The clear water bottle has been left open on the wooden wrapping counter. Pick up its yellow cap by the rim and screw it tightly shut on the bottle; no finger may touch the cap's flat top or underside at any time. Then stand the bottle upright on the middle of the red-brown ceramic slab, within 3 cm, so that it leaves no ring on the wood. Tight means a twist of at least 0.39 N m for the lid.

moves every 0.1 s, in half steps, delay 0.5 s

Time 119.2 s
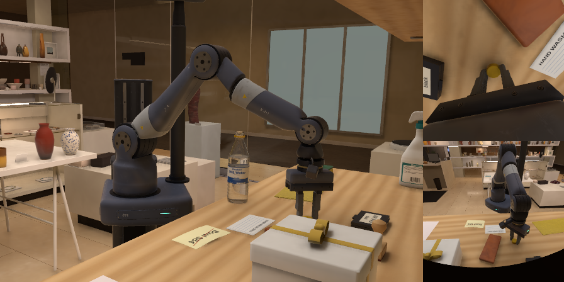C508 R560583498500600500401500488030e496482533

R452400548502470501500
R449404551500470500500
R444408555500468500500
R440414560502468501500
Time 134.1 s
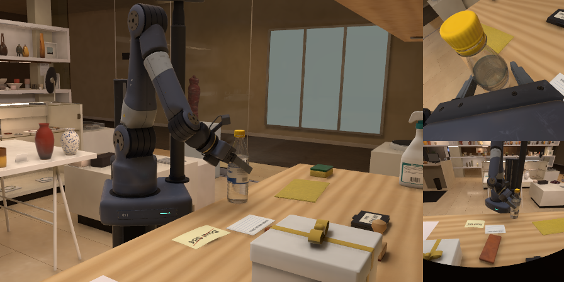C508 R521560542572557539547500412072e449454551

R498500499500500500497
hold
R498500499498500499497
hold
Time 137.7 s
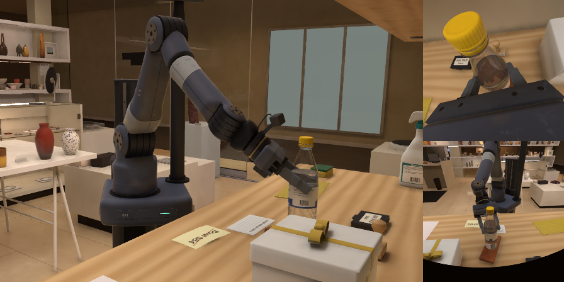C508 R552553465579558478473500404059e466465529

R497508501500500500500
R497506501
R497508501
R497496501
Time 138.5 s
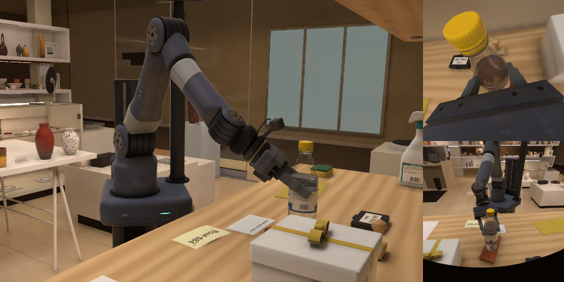C508 R552556466579557478473500404060e467466528

hold
R497498501500500500520
hold
hold
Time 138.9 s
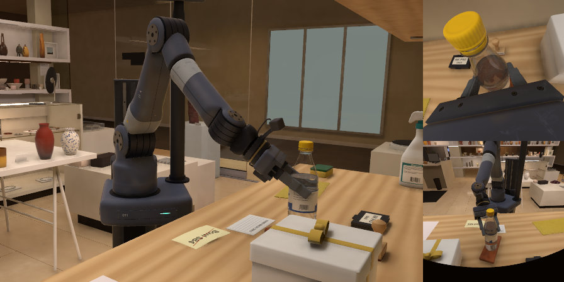C508 R552556466579558478473500404059e467466528

hold
R496498503500500500522
R487494505
R477488507
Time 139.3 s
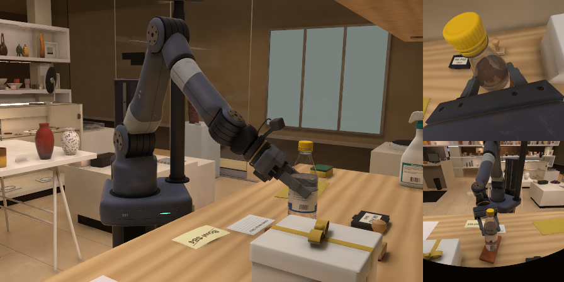C508 R552555465579558478473500404066e467466528

R457480510
R439472517
R425464522
R420462524
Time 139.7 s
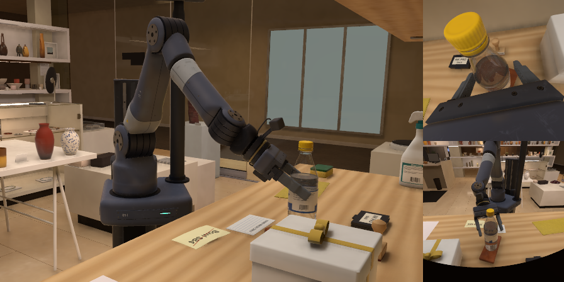C508 R552555466579558478473500404093e467466528

R425464522
R436470518
R452478512
R469486509
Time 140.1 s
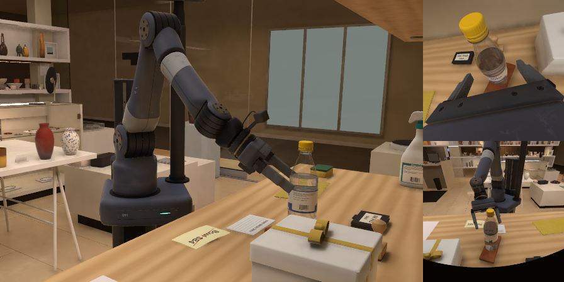C508 R542551468579558478473500404101e461462532

R485492504
hold
hold
hold
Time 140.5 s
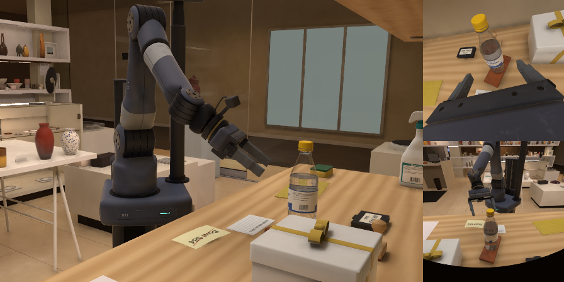C508 R527544473579557478473500404101e450456541

R497500501
hold
hold
hold
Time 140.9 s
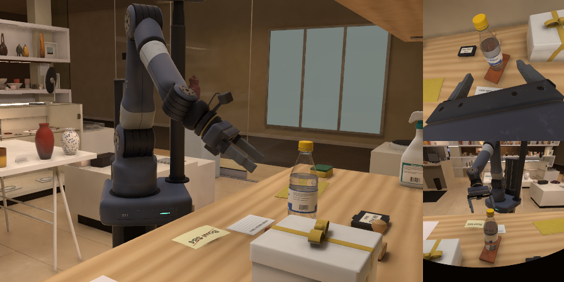C508 R525542473579558478473500404101e448455544

hold
hold
hold
hold
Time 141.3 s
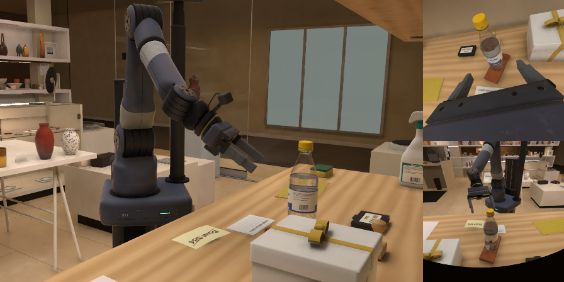C508 R524543473579558478473500404101e448455544

hold
hold
hold
hold
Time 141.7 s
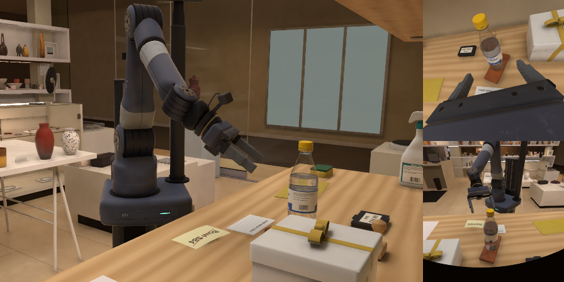C508 R524543473579558478473500404101e448455544

done
